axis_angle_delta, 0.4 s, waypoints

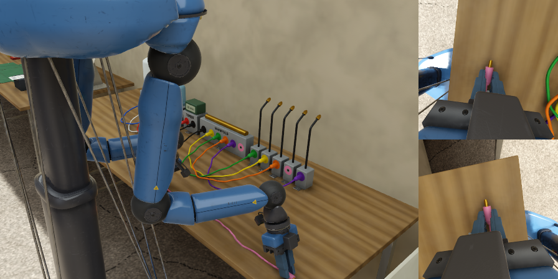R 301 -403 19, 0 -34 -94, -100 0 0, 14. L 302 198 18, 0 34 -94, 100 0 -1, 14. Base. Camera -421 -918 822, 59 69 -43, 76 -65 0

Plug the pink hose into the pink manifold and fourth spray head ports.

right position: 1.7 0.5 5.2; rotation: -0.18 -0.01 0.98 9.2; gripper: 0.0
left position: 1.9 -0.4 5.2; rotation: 0.12 -0.02 -0.99 11.1; gripper: 0.0
base: 0.0 0.0 0.0
